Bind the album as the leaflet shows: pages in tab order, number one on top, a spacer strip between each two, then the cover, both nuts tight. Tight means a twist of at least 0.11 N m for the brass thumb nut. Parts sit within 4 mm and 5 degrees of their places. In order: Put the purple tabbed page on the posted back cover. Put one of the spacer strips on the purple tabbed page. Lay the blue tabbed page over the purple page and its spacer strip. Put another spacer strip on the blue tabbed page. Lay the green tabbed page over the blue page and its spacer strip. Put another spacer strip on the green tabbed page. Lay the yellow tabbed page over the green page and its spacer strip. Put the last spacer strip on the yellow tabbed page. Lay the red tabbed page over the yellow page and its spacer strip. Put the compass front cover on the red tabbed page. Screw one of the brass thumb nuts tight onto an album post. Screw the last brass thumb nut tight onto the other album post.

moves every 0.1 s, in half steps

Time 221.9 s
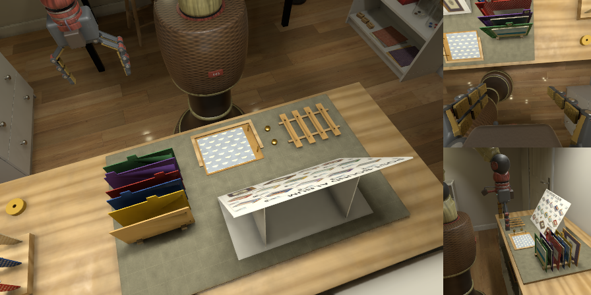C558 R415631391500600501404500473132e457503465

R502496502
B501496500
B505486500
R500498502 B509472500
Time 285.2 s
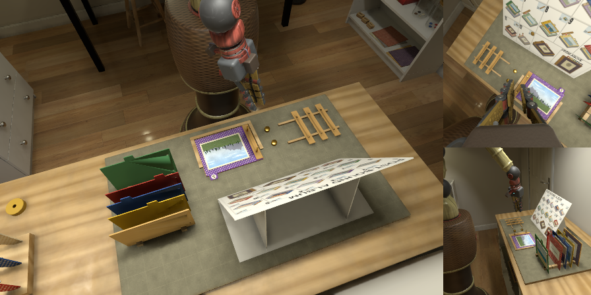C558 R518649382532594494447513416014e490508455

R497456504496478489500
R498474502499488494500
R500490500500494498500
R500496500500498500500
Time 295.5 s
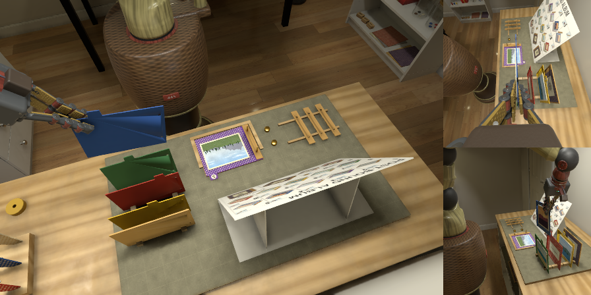C558 R423616343547586518530503405003e418512416

R499504589493498527500
R513522569490498533500
R524536553488498536500
R531546544487498538500
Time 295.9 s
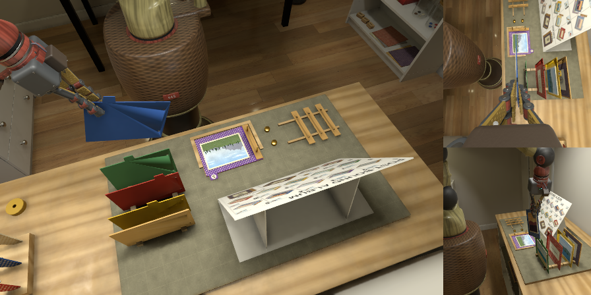C558 R425622355526596512531503405003e426504434

R532548540487498538500
R532548542487500538500
R532548542485500538500
R532546542485500538500
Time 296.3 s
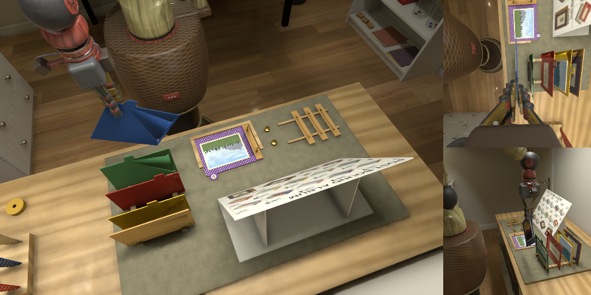C558 R431633363499600502530503405003e433502444

R532546540487498538500
R532544538488498536500
R535540534488498536500
R538532527486500536500
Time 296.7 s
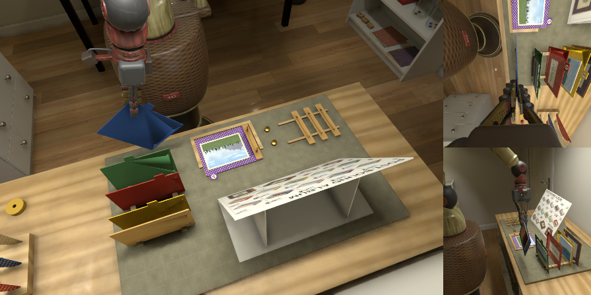C558 R438642370472596493531502405003e439503448

R541526523486500536500
R543522519488500536500
R544522517488500536500
R542522515486500536500
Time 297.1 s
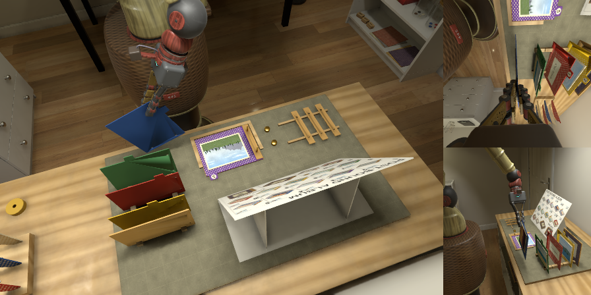C558 R447647373448584484531501405003e448508444

R540522517486500536500
R537524518488500536500
R534526518488500533500
R524532512492498523500
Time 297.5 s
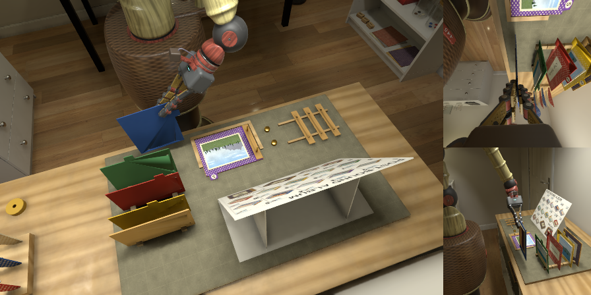C558 R455652376430567477531500405003e464517436

R511534506496498512500
R499528504
R496516501
hold
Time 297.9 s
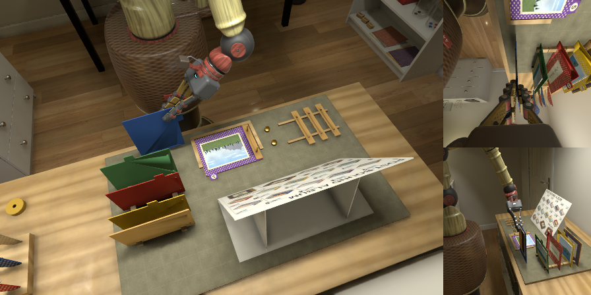C558 R456657376428565476532500405003e470522432

hold
hold
R500498502498500502500
hold
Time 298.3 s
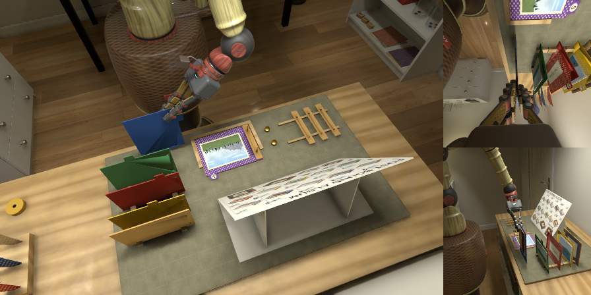C558 R456657376427564475532500405003e470522432

R498500502
R496502501
R496506501
R498508502
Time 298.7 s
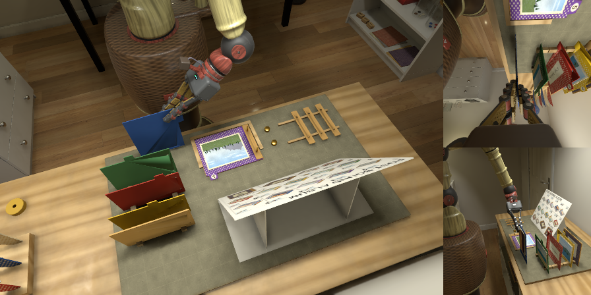C558 R456659376427564475532500405003e471523431

R498508502
R498506502
R498506502
R498506502
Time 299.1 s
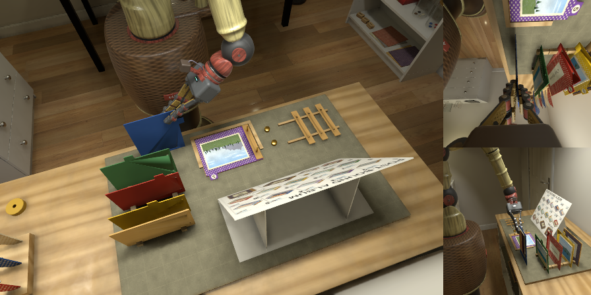C558 R456661376427564475532499405003e472524430

R496508501
R496508501
R498496502
hold
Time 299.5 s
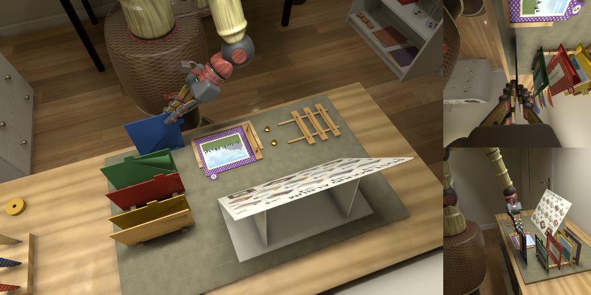C558 R456661376427564475532499405003e472525429

hold
hold
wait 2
R498498502500500500510
R498498502500502500508
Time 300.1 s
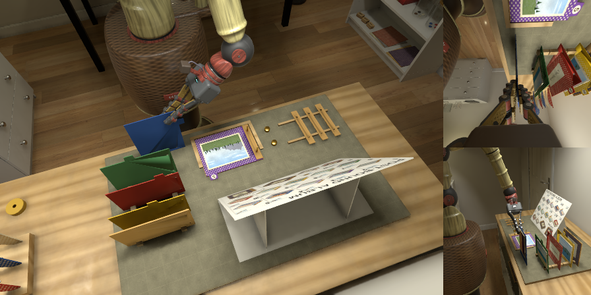C558 R456661376427564475532499405003e472525430

hold
hold
hold
hold
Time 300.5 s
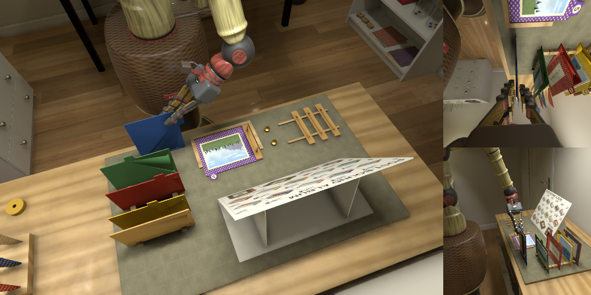C558 R456661376427564476531500405014e472525429

hold
R496496501500500498500
R494496501503500494500
R490496498505500483500
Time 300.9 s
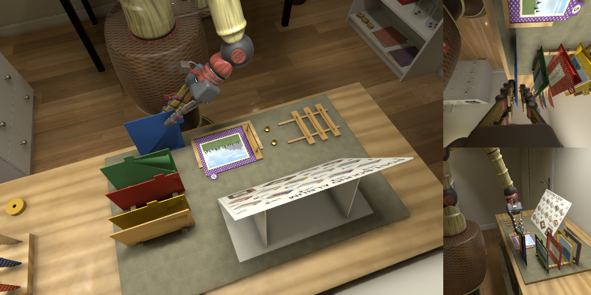C558 R455661376428565476531500405014e471524430

R488496498509500473500
R485492495510500465500
R482494497513498462500
R483494495513500460500
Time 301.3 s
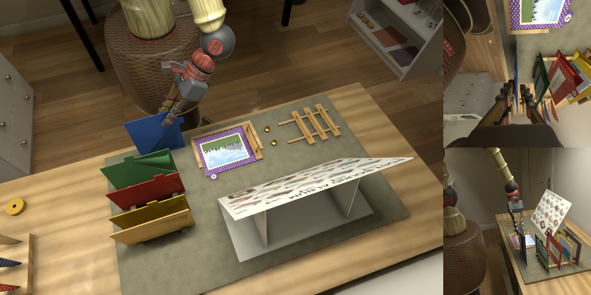C558 R453661375444581481531500405014e460517434

R485494495513500462500
R485492495513500462500
R483494495513500462500
R481492495511500461500
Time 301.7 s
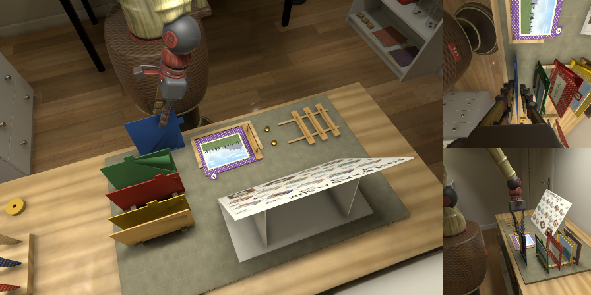C558 R450661375468594490531500405014e449510437

R481494495511500461500
R482492497513500462500
R480494497513500462500
R481494495513500462500
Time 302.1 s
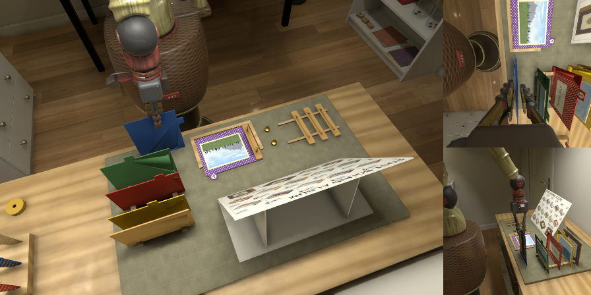C558 R447660374494600498531500405014e441506435

R480494497513500462500
R484494497513498462500
R484494497513498462500
R484494497512498464500
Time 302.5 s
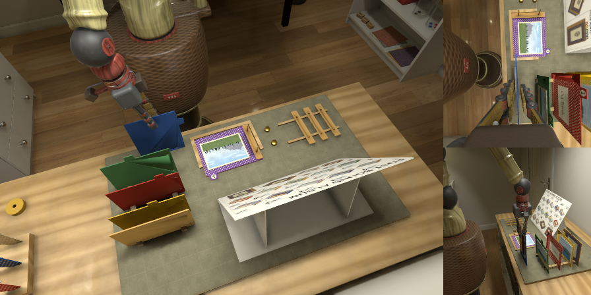C558 R444659373521598507531500405014e433508430

R487494496510500465500
R490494498507500473500
R494496501505500483500
hold
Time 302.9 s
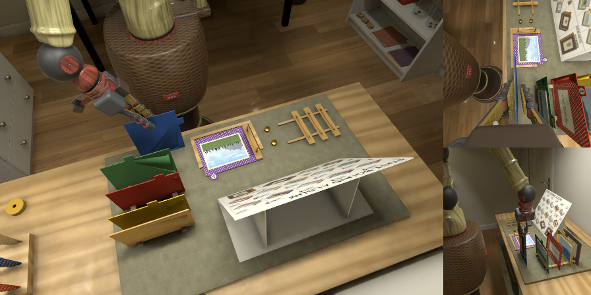C558 R442658372539591513531500405014e426511424

hold
hold
R502498502500500500486
hold
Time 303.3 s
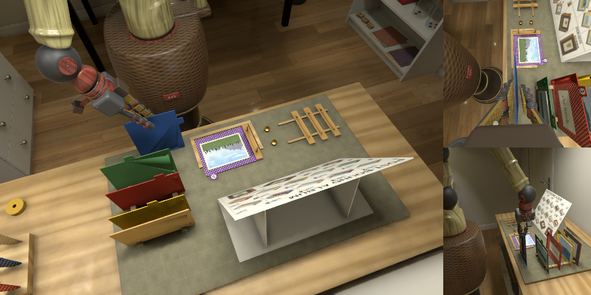C558 R442658372540591513531500405014e426512424

hold
hold
hold
hold
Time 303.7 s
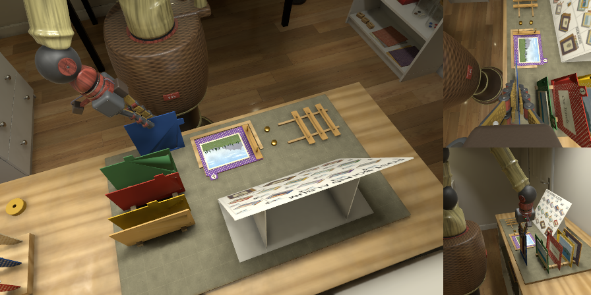C558 R442658372540591513531500405004e426512423

hold
R500496502
hold
hold
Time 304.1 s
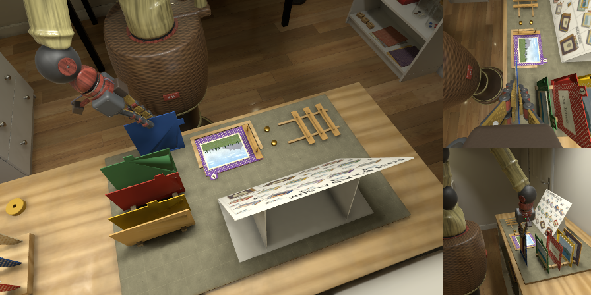C558 R442658372540591513531500405003e426512424

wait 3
R499498504
hold
hold
R500498502
hold
hold
R500492502
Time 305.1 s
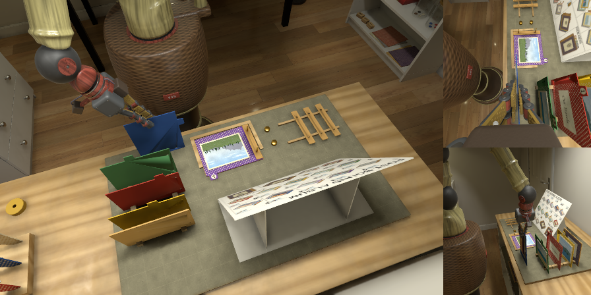C558 R442658372540591513531500405003e426512423

R500484502
R504472501502506500500
R510464500506514501500
R517466497510524500500
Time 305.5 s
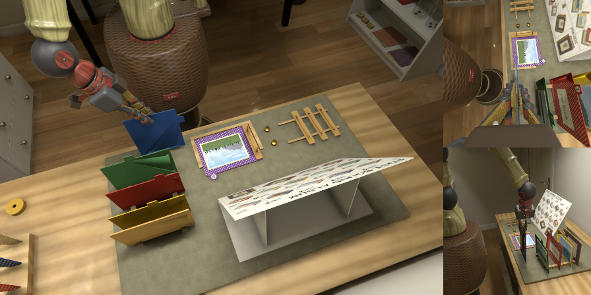C558 R443653372540591513525503403003e426510426

R521474495512532498500
R523482496514536498500
R523482494516538499500
R523482496516538499500
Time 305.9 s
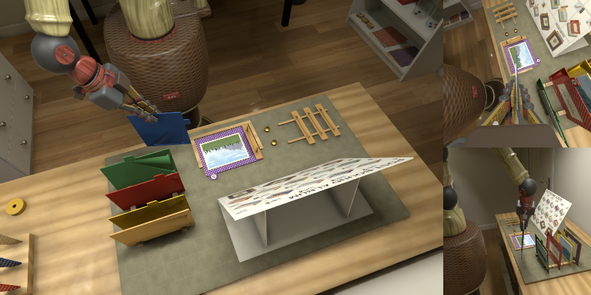C558 R447650370544589512501513401003e428508428

R523484496514538498500
R523484498514536498500
R523484496516536499500
R523490496517536497500
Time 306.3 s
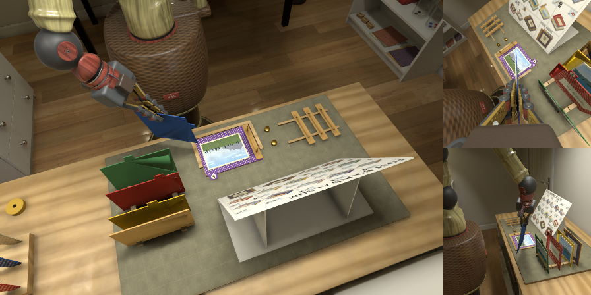C558 R452647369547588510476524406003e429507429

R523498498517534493500
R522506500518532489500
R520510499519532485500
R520512501519532483500
